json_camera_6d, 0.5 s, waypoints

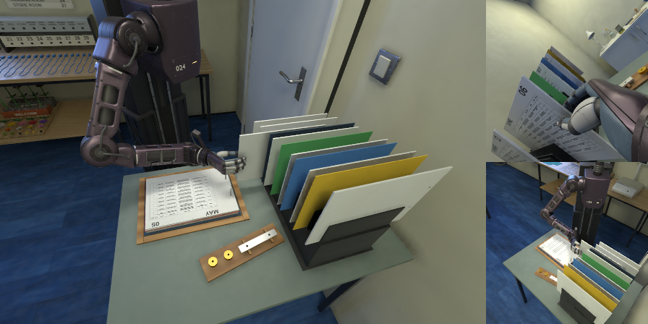R -3 -17 737, 97 -21 13, 24 65 -72, 10, tips 12 28 104, 16 51 105, 4 51 105, -11 52 103, -24 48 91. Base. Camera 660, 6 -72 -70
{"arm": {"position": [-0.003, -0.017, 0.737], "rotation": [-0.066, -0.734, -0.676, 0.242, 0.645, -0.725], "gripper": 0.010, "thumb": [0.012, 0.028, 0.104], "index": [0.016, 0.051, 0.105], "middle": [0.004, 0.051, 0.105], "ring": [-0.011, 0.052, 0.103], "little": [-0.024, 0.048, 0.091]}, "base": [0.000, 0.000, 0.000]}

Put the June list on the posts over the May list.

{"arm": {"position": [0.041, -0.024, 0.748], "rotation": [-0.235, -0.745, -0.624, 0.394, 0.514, -0.762], "gripper": 0.013, "thumb": [0.012, 0.026, 0.104], "index": [0.018, 0.052, 0.105], "middle": [0.004, 0.052, 0.105], "ring": [-0.011, 0.053, 0.102], "little": [-0.023, 0.054, 0.091]}, "base": [0.000, 0.000, 0.001]}
